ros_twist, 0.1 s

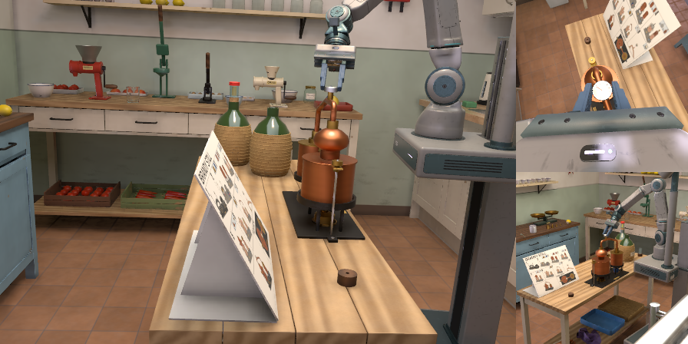R 431 239 1137, 9 62 -78, 99 -14 0, 34. Base. Camera 544 1585 1231, 5 -97 -25, -100 -7 5

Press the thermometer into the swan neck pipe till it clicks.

twist: {linear: {x: 0.000, y: 0.000, z: 0.020}, angular: {x: 0.03, y: -0.01, z: 0.00}}
gripper: {position: 0.024}
cmd_vel: {linear: {x: 0.000, y: 0.000}, angular: {z: 0.00}}
